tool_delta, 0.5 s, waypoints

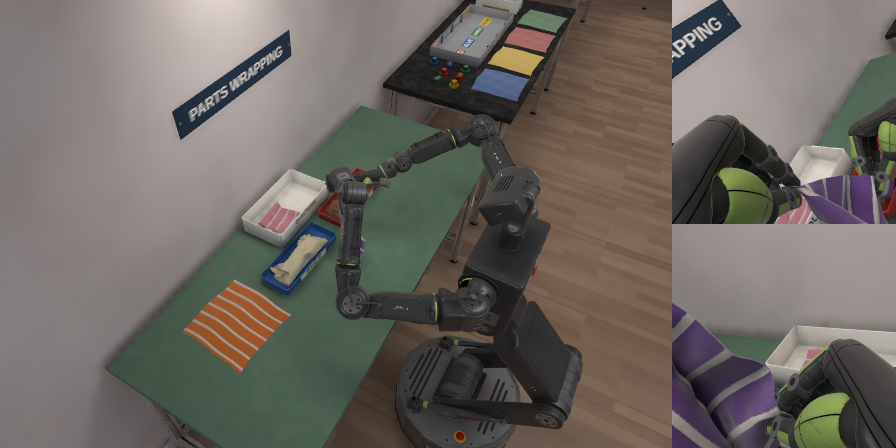R 44 1196 1240, -40 65 -64, -90 -15 41, 0, tips 15 41 125, 23 51 126, 4 48 126, -13 47 122, -28 49 110. L 12 1039 1129, -5 92 38, 28 38 -88, 0, tips 16 -44 125, 20 -56 127, 4 -43 123, -13 -47 122, -28 -49 110. Base. Camera 1407, -1 73 69, 100 1 0

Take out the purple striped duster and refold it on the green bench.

R531480415494438503500t502521492i497489495m501494497r500500500l500500500 L465549538503522564500t501482493i500515495m500500499r500500500l500499500 B500500500
